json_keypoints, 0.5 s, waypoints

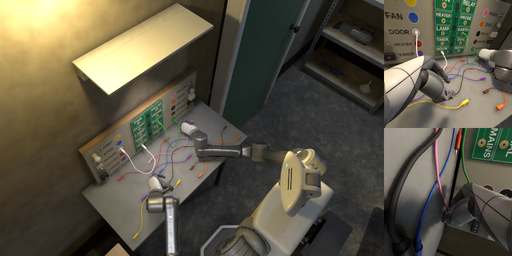R 761 -255 18, 38 -77 -51, 90 44 0, 0, tips 16 38 135, 17 60 137, 7 48 69, -11 45 61. L 565 134 101, -5 -64 -77, -100 8 0, 12, tips 15 -31 135, 16 -71 135, 7 -47 80, -11 -44 71. Base. Camera 113 529 1492, 35 -43 -83, -72 -69 6
{"right": {"points": [715.2, -161.7, 78.7, 751.8, -259.0, 17.9, 769.8, -250.1, 17.9], "thumb": [16.3, 37.7, 135.5], "index": [17.2, 60.4, 136.7], "middle": [7.0, 47.5, 68.9], "ring": [-10.5, 44.6, 61.4]}, "left": {"points": [571.3, 210.8, 193.1, 549.3, 135.1, 101.2, 581.5, 132.5, 101.3], "thumb": [15.2, -30.6, 134.5], "index": [16.1, -71.0, 135.4], "middle": [7.1, -47.2, 80.3], "ring": [-10.9, -43.8, 71.4]}, "base": [0.0, 0.0, 0.000]}

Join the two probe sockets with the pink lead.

{"right": {"points": [700.0, -161.5, 130.9, 736.6, -258.8, 70.1, 754.5, -250.0, 70.1], "thumb": [18.3, 51.7, 131.5], "index": [19.2, 47.3, 132.5], "middle": [6.9, 48.0, 68.2], "ring": [-11.6, 46.4, 59.8]}, "left": {"points": [571.0, 210.7, 193.2, 549.0, 135.1, 101.3, 581.4, 132.5, 101.4], "thumb": [15.5, -30.3, 134.6], "index": [16.7, -71.2, 135.5], "middle": [7.1, -47.1, 80.3], "ring": [-10.9, -43.8, 71.5]}, "base": [0.1, 0.0, 0.000]}
